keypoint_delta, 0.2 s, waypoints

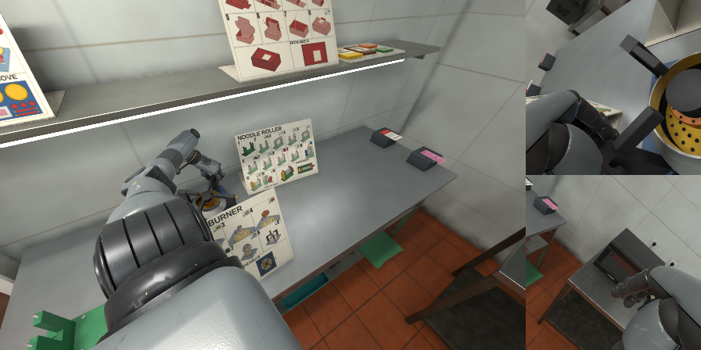R 567 182 -84, 0 100 0, 81 0 58, 96, tips 17 -13 122, 29 106 123, 6 107 125, -18 107 121. L -225 653 670, 1 97 24, -99 -2 11, 14, tips 16 -29 123, 25 -59 125, 6 -60 124, -14 -43 56. Base. Head 54 43. Camera 768, 0 68 73, 100 0 0

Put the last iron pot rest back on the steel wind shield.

R500500499t500500500 L500500499504500500496500501t500501500i500499500m500499500r500500500 B500500500
